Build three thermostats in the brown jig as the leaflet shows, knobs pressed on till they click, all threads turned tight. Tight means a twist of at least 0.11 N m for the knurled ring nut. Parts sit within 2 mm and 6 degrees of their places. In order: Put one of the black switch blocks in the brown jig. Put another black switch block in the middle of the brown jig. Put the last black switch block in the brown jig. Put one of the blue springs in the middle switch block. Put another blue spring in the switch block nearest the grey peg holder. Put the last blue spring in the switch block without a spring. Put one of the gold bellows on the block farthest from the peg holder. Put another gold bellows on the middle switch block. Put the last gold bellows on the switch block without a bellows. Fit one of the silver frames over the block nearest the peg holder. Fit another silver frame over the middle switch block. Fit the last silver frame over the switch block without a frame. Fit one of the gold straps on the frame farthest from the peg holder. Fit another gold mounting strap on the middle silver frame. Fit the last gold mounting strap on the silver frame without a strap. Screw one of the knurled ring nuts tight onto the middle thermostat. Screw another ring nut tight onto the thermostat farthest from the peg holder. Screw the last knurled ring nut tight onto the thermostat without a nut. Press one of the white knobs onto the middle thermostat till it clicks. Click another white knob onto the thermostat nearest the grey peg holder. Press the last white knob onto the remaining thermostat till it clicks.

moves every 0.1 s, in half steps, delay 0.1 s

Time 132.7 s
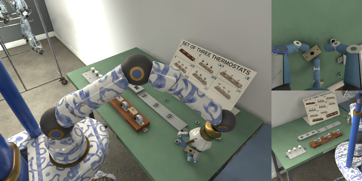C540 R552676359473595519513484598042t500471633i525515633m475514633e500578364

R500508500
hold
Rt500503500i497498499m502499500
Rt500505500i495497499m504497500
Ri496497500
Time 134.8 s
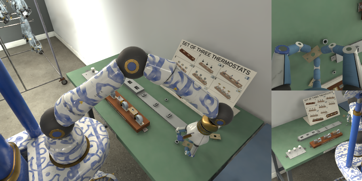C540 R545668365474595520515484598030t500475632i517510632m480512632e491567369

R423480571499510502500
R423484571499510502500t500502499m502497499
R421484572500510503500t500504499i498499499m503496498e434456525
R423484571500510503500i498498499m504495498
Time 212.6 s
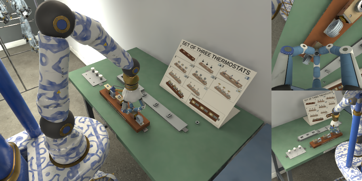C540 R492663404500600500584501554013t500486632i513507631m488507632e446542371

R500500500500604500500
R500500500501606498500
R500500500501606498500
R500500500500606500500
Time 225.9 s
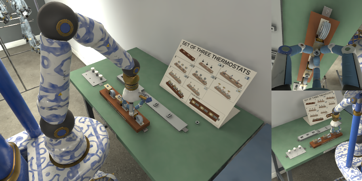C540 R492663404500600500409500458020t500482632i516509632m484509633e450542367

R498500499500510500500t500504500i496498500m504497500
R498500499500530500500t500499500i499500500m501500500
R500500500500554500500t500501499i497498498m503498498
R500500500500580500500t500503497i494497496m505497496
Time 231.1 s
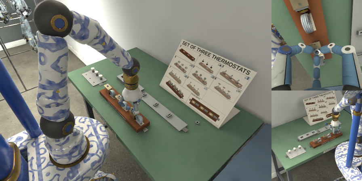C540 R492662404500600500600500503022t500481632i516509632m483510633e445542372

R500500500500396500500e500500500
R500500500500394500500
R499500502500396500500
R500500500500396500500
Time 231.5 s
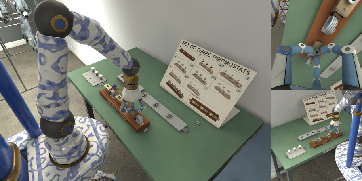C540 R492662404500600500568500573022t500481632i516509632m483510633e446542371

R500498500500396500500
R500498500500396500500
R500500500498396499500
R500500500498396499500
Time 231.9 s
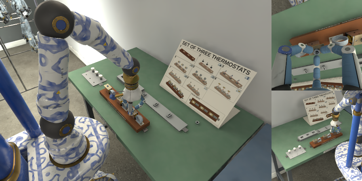C540 R492662404500600500497500600022t500481632i516509632m483510633e447542370

R500500500500394500500
R500500500500398500500
R501500498500396500500
R500500500500396500500
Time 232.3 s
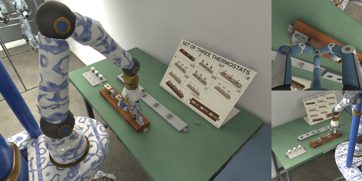C540 R492662404500600500427500569022t500481632i516509632m483510633e448542368

R500500500500396500500
R500502500500396500500
R500502500500400500500
R500502500501412498500
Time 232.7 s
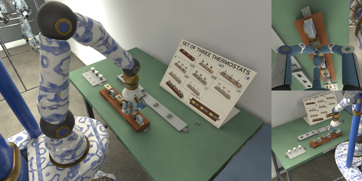C540 R492663404500600500400500497022t500481632i516509632m483510633e449542367

R500502500501434498500
R500502500500462500500
R500500500
hold
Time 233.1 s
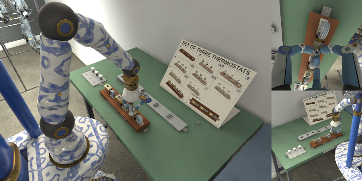C540 R492663404500600500410500457022t500481632i516509632m483510633e450542367

hold
R500500500500502500500t500503500i498499500m503499500
R500500500500504500500t500505500i496498500m504498500
R498500499500506500500m504497500
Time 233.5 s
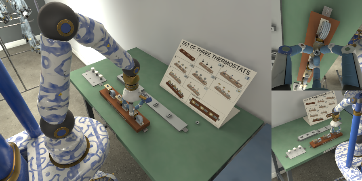C540 R492663404500600500409500458019t500483632i515509632m485509633e450542367

R498498499500510500500t500504500i496498500m504497500
R500498500500530500500t500500499i499499499m501499499
R500500500500554500500t500502498i496498497m504498497
R500502500500578500500t500504497i494497495m506496495e494500510
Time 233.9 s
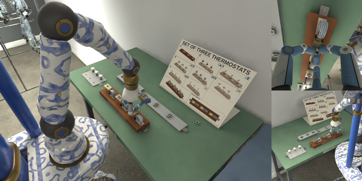C540 R492663404500600500403500474015t500485633i514507633m487508633e449542367

R500500500500596500500t500505497i493497495m507496495
R500500500500602500500
R501500498500606500500i494497497
R500500500500606500500m505496496
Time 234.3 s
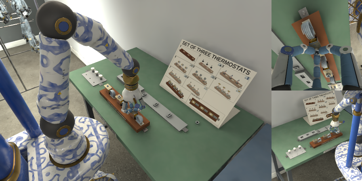C540 R492663404500600500410500543013t500486632i513507631m488508632e448542369

R500500500499604502500
R500500500499604502500
R500500500500604500500
R500500500501606498500
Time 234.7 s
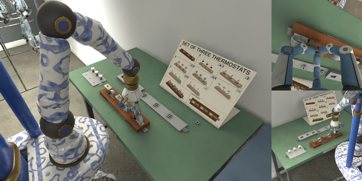C540 R492663404500600499467501594013t500486632i513506632m488508632e447542370

R500500500500604500500
R500500500502604501500
R500500500500606500500
R498498499500606500500
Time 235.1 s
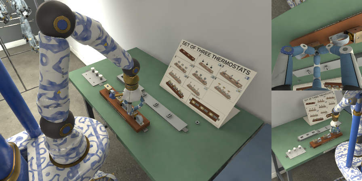C540 R492663404500600500543500590013t500486632i513506632m488508632e446542371

R500500500500604500500
R501500498500604500500
R501500498500604500500
R500500500501606498500m504495497
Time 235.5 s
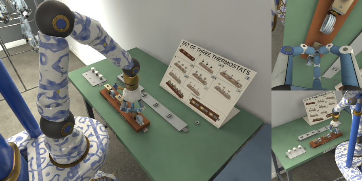C540 R492663404500600500595501533013t500486632i513506632m488507632e446543373

R500500500501604498500
R498498499500602500500
R498500499500604500500
R500500500500606500500
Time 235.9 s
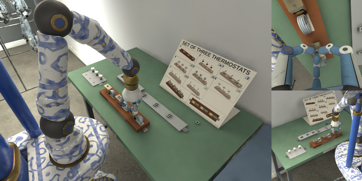C540 R492663404500600500590500457013t500486632i513506632m488507632e444543374

R500500500500606500500
R500500500501604498500e490502512
R500500500501604498500
R500498500500604500500
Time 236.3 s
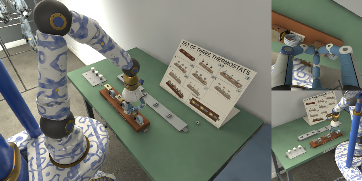C540 R492663404500600500533500406012t500486632i513506632m488506632e442543376

R500498500500602500500
R500500500501588498500
R500500500501566498500
R500500500500536500500
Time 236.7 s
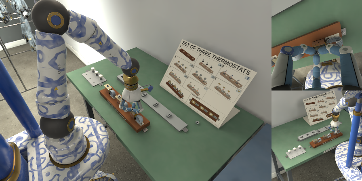C540 R492663404500600500465500406012t500486632i513506632m488506632e441543378

Rt500503498i495499497m504498497
R500500500500502500500t500502498i496499498m503498498
hold
Rt500502499i497499499m502498499
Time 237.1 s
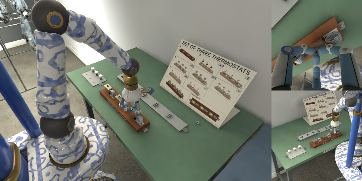C540 R492663404500600500455500411013t500485631i512507632m488507632e441543378

R500500500500496500500t500501500i499500500m501499500
Rt500499500i501500500m499500500
R500500500500494500500t500499500i501501500m499501500
R500500500500490500500t500498500i502501500m498501500
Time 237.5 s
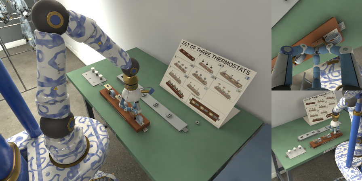C540 R492663404500600500457500410015t500484632i514507632m487507632e441543378

R500498500500470500500t500498500m498501500
R500498500500446500500t500498500i502501500m498501500
R501496498500422500500i502501500m498501500
R501496498500404500500t500499500i501501500m498501500
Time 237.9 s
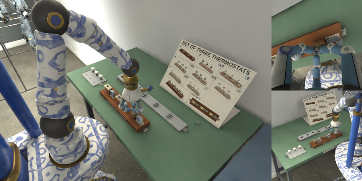C540 R492663404500600500494500400020t500482632i516508632m484508632e442543376

R500498500500398500500i501501500m499501500
R500500500499396502500
R500500500499396502500m500501500
R500500500500394500500
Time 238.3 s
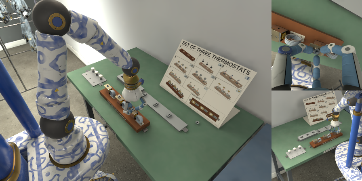C540 R492662404500600500566500425022t500481632i517509632m484509632e444543374

R500498500500394500500
R500498500500396500500
R500500500500396500500
R500500500500396500500
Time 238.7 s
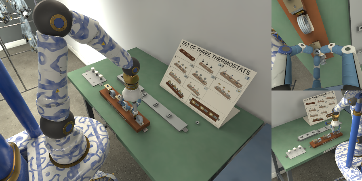C540 R492662404500600500600500494022t500481632i517509632m484510632e445542372

R500500500500396500500
R500500500500396500500
R500500500500396500500e500500500
R500500500500394500500
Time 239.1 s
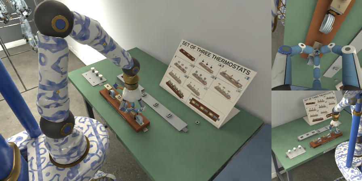C540 R492662404500600500576500565022t500481632i517509632m484510632e446542371

R500500500500394500500
R500498500500396500500
R500498500498396499500
R500500500498396499500
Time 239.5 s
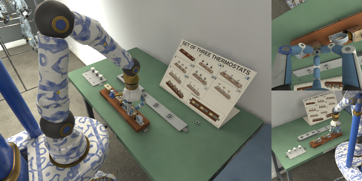C540 R492662404500600500506500600022t500481632i517509632m484510632e446542370

R500500500500396500500
R500500500500396500500
R500500500500396500500
R500500500500396500500
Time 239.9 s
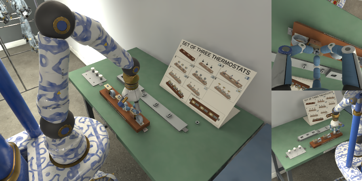C540 R492662404500600500434500575022t500481632i517509632m484510632e447542369

R500500500500396500500
R500500500500396500500
R500502500500396500500
R500502500500400500500
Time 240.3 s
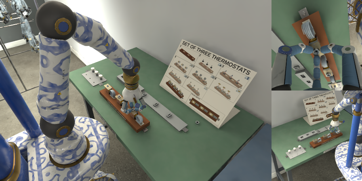C540 R492662404500600500400500506022t500481632i517509632m484510632e449542368

R498502499501414498500
R498502499501434498500
R500502500500462500500e498500506
hold
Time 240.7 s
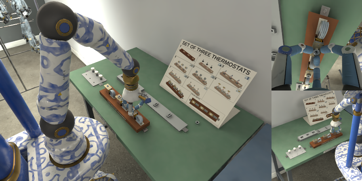C540 R492663404500600500409500458022t500481632i517509632m484510632e449542368

R500498500500498500500
hold
hold
R500500500500502500500t500502500i498499500m502499500
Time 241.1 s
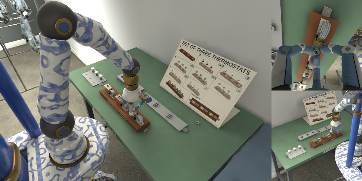C540 R492663404500600500410500457022t500481632i517509632m484510632e449542368

R500500500500504500500t500505500i496498500m504498500
R500500500500506500500i496498500m504498500
R500500500500512500500t500504500i496498500m504497500
R500500500500530500500t500499501i499500500m500499500
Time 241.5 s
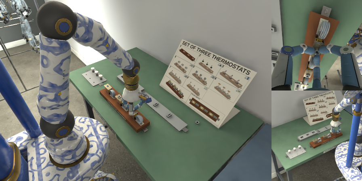C540 R492663404500600500408500462015t500485632i514508633m487508633e449542368

R498500499500552500500t500501499i497498498m503498498
R498502499500576500500t500503497i494497495m505497495
R500502500500594500500t500505496i493496495m507496495
R500500500499602502500i494497496m505496496
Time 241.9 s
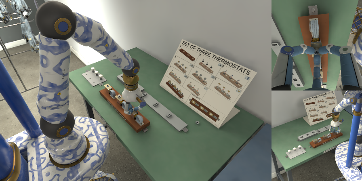C540 R492663404501600500401500514013t500485631i513506631m488508631e448542369

R500500500499602502500t500504498i494498497
R500500500500602500500
R500500500500602500500
R500500500500602500500
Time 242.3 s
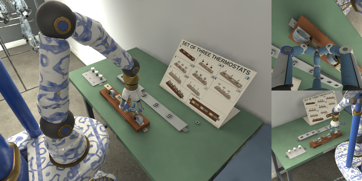C540 R492663404500600500439500579012t500486632i512506632m488508631e447542370

R500500500500602500500
R500500500500602500500
R500500500500602500500
R501500498500602500500
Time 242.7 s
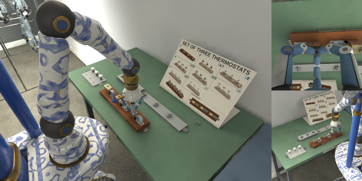C540 R492663404500600499511501599012t500486632i512506632m488508631e446542371

R501500498500602500500
R500500500500602500500
R500500500500602500500m504495497
R500500500501604498500
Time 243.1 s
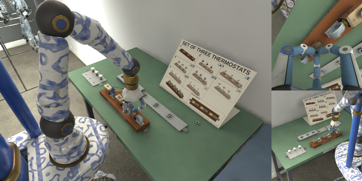C540 R492663404500600499576501564012t500486632i512506632m488508631e446542372

R500500500501600498500
R498500499500586500500
R500500500500566500500
R500500500500536500500
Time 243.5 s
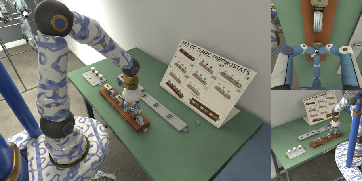C540 R492663404500600500600500506012t500486632i512506632m488507632e445543373

hold
R500500500500502500500
hold
hold
Rt500506496i492496495m507494495
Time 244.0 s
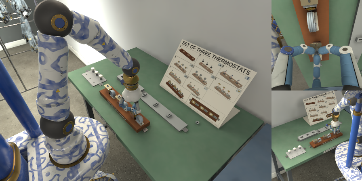C540 R492663404500600500600500500012t500486632i512506632m488507632e445543373

R500500500500504500500t500514490i483491486m516489486
R500500500500526500500t500521482i474486474m525484474
R500500500500552500500t500522481i473485472m526483472
R500500500501578498500i473485471
R498500499501596498500m526483471
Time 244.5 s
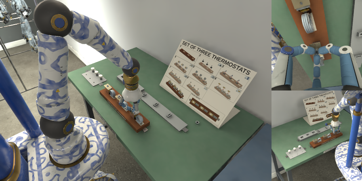C540 R492663404500600500596500473012t500486632i512506632m488507632e444543374

R500500497502602501500
R501500498502604501500
R500500500500604500500e488502516
R500500500498606499500
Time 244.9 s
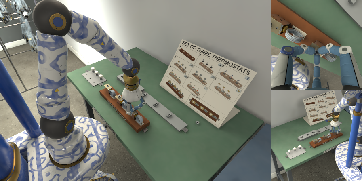C540 R492663404500600501551501414012t500486632i513506632m488507632e443543376

R500500500500606500500
R501500498501602498500
R500500497500586500500
R498500499500566500500
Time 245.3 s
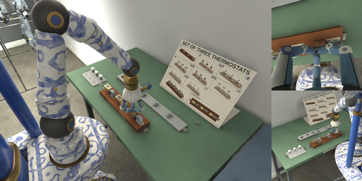C540 R492663404500600501478501402012t500486632i513506632m489508632e441543378

R500500500500540500500
Rt500522480i471487469m524481471
hold
hold
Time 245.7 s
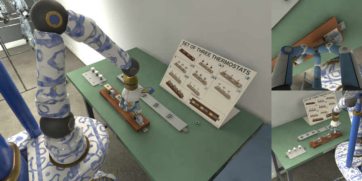C540 R492663404500600501455501410012t500486632i515505633m490508632e440543379

Rt500512491i482492487m514489488
Rt500500499i499500500m501500500
Rt500499500i501500500m499500500
Rt500498500i501501500m498501500
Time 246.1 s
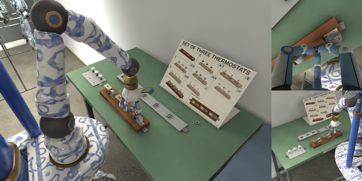C540 R492663404500600501455501410013t500485632i515505633m490508632e440543379

Rt500498500i502502500m498501500
Rt500497500i503502500m497502500
Rt500496500i503502500m497502500
Rm497502500
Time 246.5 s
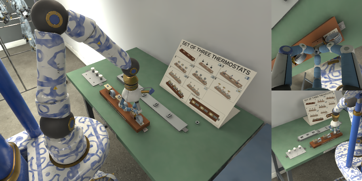C540 R492663404500600501455500411020t500482632i518507633m487510632e440543379

Rt500499500i500502500m497500500
Ri499502500
Ri499502500
Rt500500501
Rm499500501
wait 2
R507482498500494500500t500497500i503502500m497501500
